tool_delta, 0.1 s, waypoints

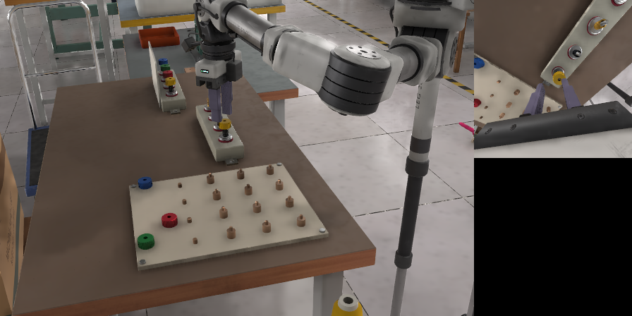R -51 433 1052, -1 100 0, 47 1 88, 34. Base. Camera 527, -2 46 89, 100 4 0

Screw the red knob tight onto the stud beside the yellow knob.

R486416500500500435500 B500500500
